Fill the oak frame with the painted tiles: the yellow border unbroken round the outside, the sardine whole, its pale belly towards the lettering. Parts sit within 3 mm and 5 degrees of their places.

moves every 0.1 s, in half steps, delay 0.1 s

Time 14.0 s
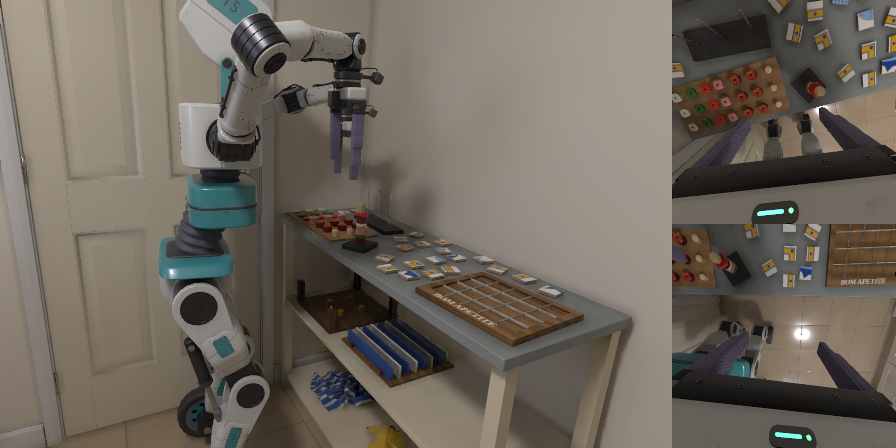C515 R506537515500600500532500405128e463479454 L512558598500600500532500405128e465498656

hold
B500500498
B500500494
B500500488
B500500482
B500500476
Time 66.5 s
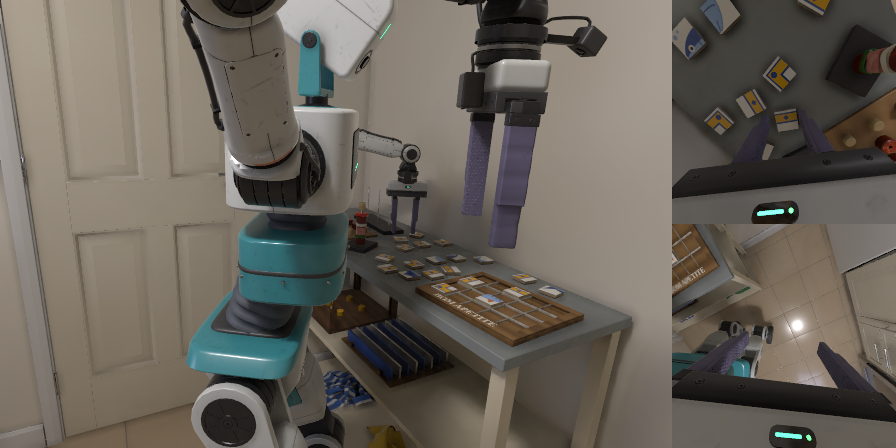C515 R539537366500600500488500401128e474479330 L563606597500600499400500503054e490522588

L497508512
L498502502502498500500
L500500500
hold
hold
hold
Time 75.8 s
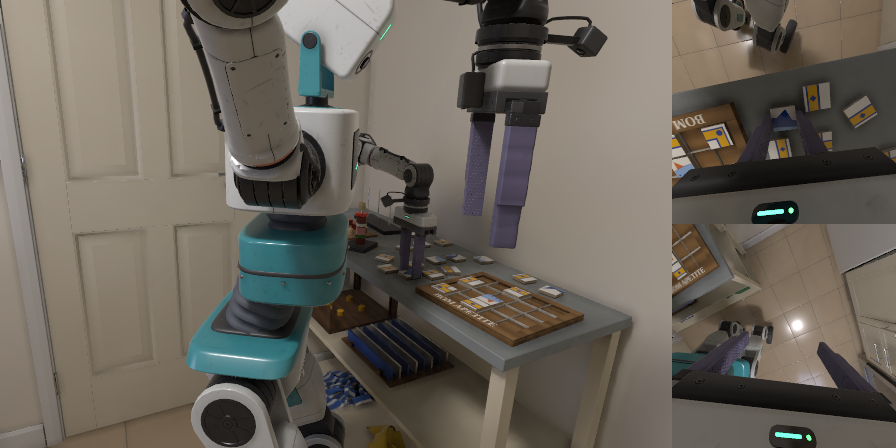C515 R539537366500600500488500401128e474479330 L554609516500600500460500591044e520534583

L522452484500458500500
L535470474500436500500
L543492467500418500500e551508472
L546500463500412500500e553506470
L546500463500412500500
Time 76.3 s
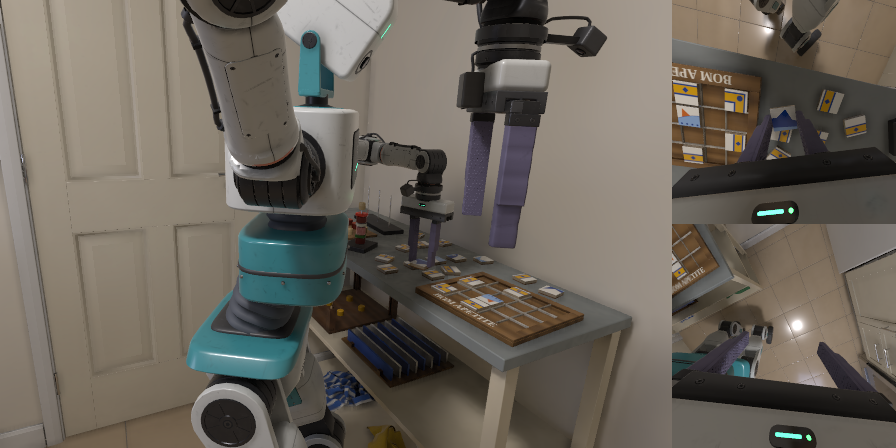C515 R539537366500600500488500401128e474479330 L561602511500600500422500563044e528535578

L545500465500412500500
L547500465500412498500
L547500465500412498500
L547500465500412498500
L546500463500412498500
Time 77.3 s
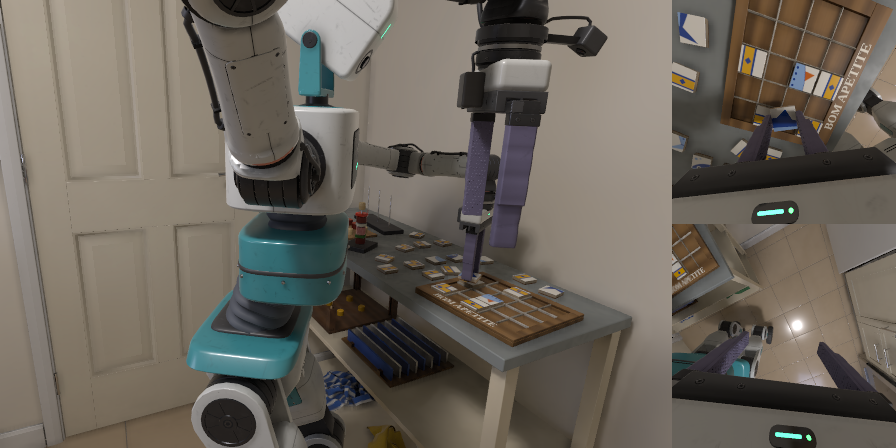C515 R539537366500600500488500401128e474479330 L587602491500600500449500414044e552540557

L547500465500410498500
L545500465498414500500
L539504470498424498500
L531510475500438498500e515502468
L520514482500458498500
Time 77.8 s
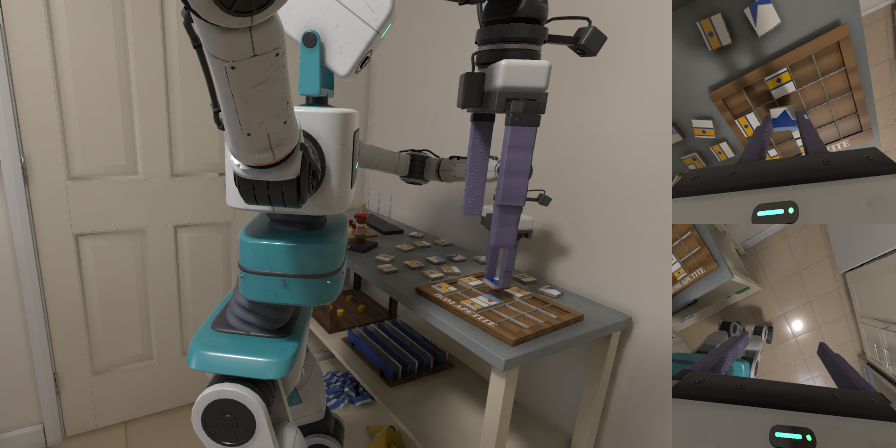C515 R539537366500600500488500401128e474479330 L600602482500600500528500404044e559543544

L513514491500476500500
L506508497500490500500
hold
hold
L504504502499502486500
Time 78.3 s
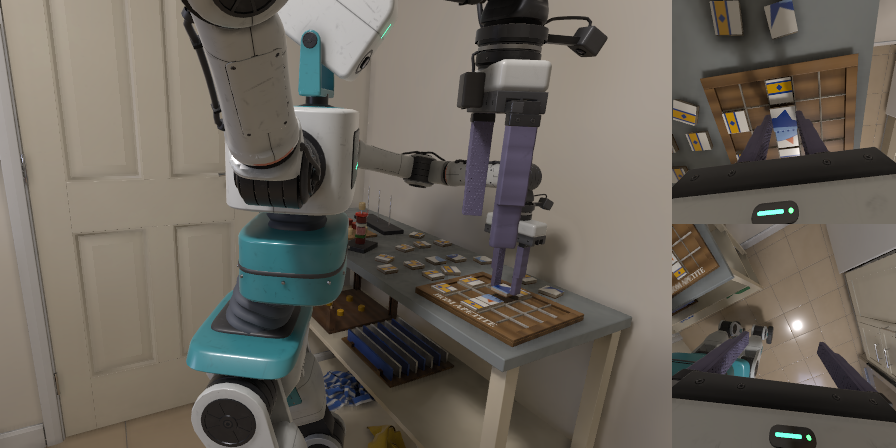C515 R539537366500600500488500401128e474479330 L603605479500600500548500412044e560544541

L508506501495504476500
L504510502496504482500
L500514500
L500516500
L500516500500502500510
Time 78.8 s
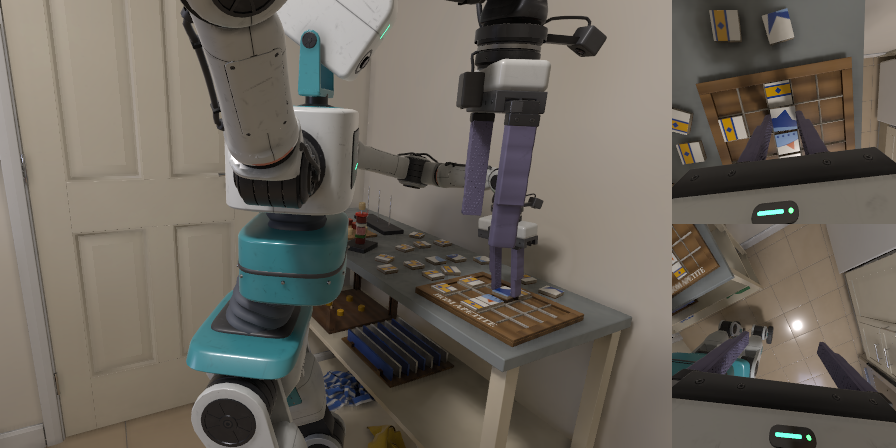C515 R539537366500600500488500401128e474479330 L604607479512599498546493412044e558545545

L500516500
L500516500
hold
hold
hold
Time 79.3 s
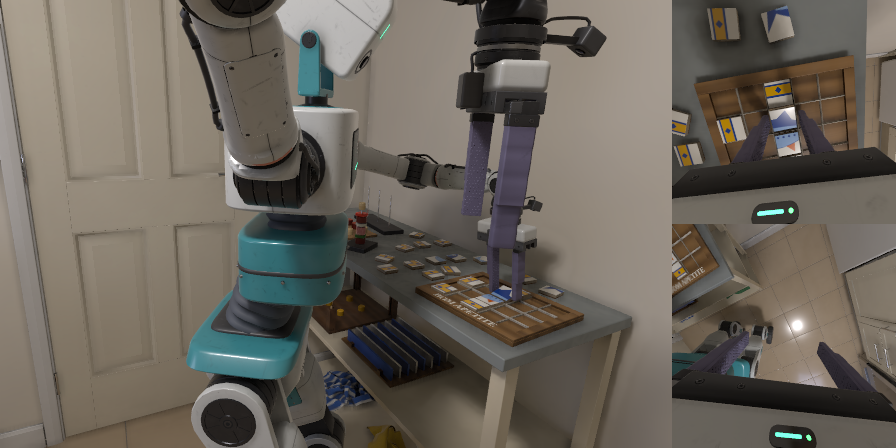C515 R539537366500600500488500401128e474479330 L604609479513599499546493411054e557546545

L500496500
L500484500
L500472504
L499468526500498502500
L498470555
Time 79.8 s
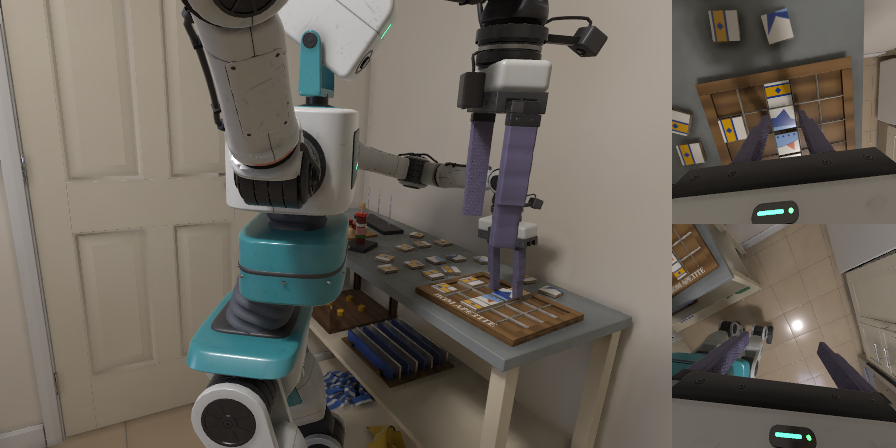C515 R539537366500600500488500401128e474479330 L604606480513599498545492411054e558545546

L497482589502500502500
L496496613e452480578
L495502621502498502500
L495500621
L495500621502498502500
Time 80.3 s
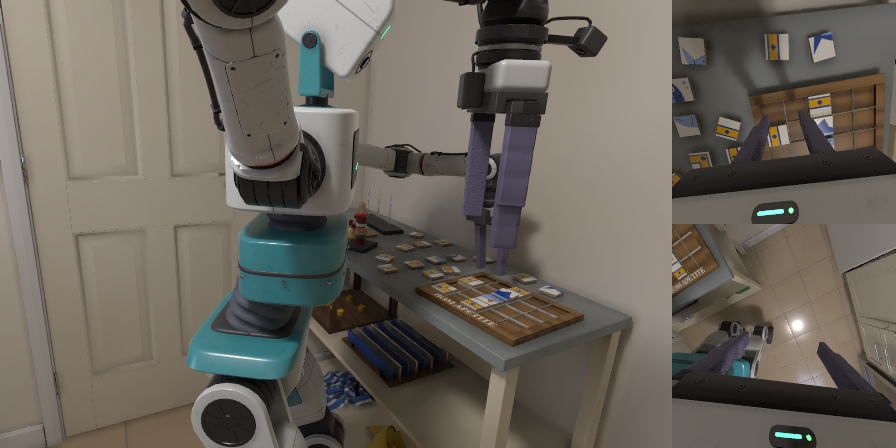C515 R539537366500600500488500401128e474479330 L603602505511599499547494412054e547540563

L495500621502498502500
L495500623502498502500
L495502623504498502500
L497500621
L495500621502498502500
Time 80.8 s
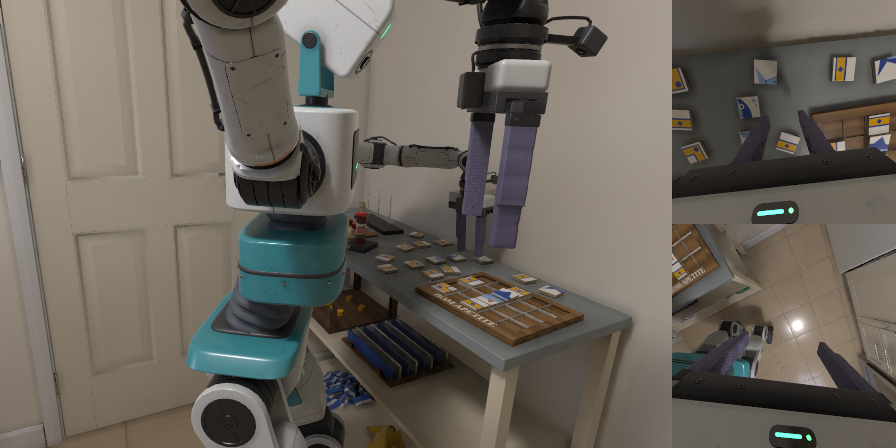C515 R539537366500600500488500401128e474479330 L601602539510599501548496412054e530536577

L495500621502498502500
L495500621502498502500
L495500621504498502500
L497502619
L497514601
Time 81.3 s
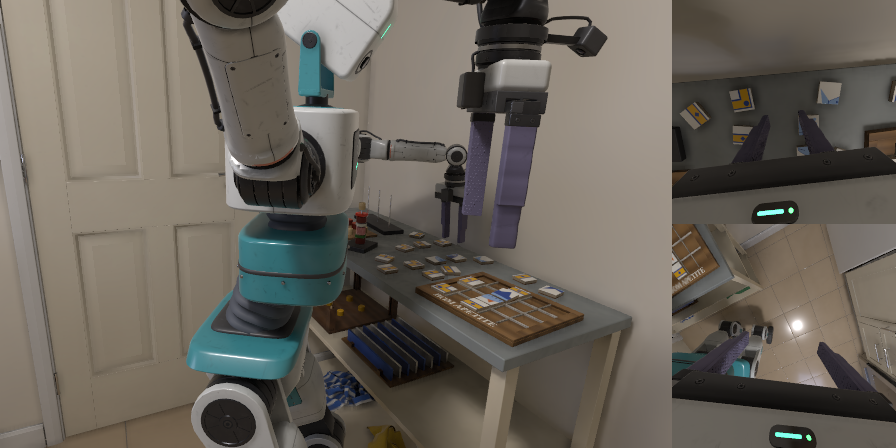C515 R539537366500600500488500401128e474479330 L599602573508600503549498413054e519533583

L496526579502498502500e496498500
L498524553e506496499
L501516528e502502498
L501508512e500500500
Le500496500
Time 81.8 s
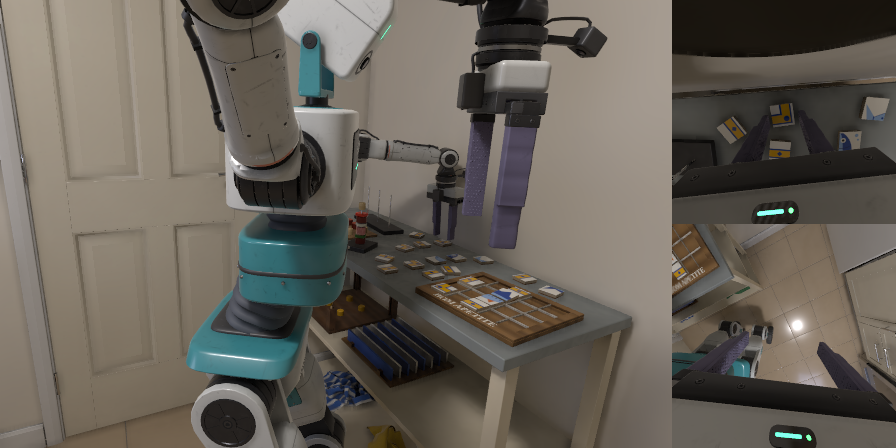C515 R539537366500600500488500401128e474479330 L598607593507600504550499413054e518533583

L500498500
hold
hold
hold
L500512500
L502524500
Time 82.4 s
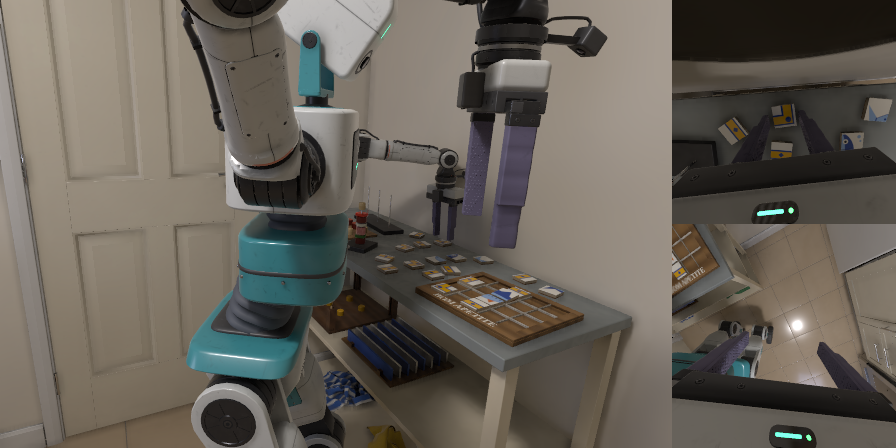C515 R539537366500600500488500401128e474479330 L598607593507600504550500414054e518532583

L502524500
L500516500500500500486
hold
L500502500
hold
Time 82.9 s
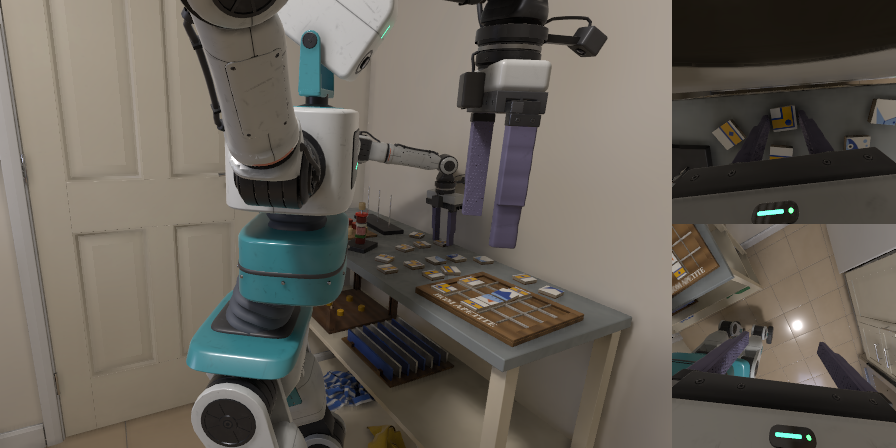C515 R539537366500600500488500401128e474479330 L598612593507600504550500413044e519533583

L500498500
L500486500500500500494
L500470496
L498458478
L499456454
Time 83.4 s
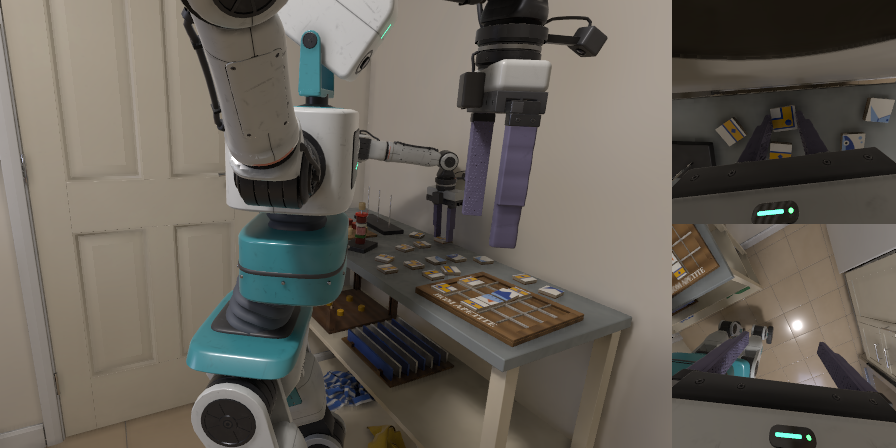C515 R539537366500600500488500401128e474479330 L598607592507600504550500414044e519533583

L498470422
L495488396
L496496386500502500500
L496500382
L494502382
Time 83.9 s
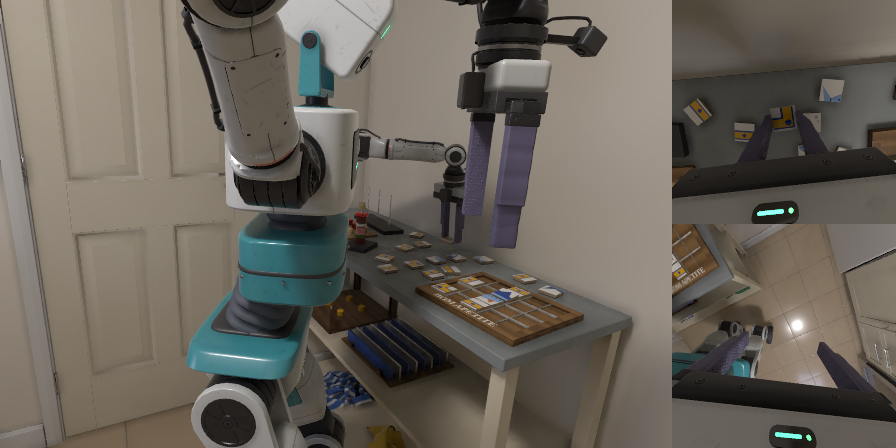C515 R539537366500600500488500401128e474479330 L597602567508600505550500413044e519532583

L494502382
L496500384
L494500384
L496500384e555514464
L496500384e558512458
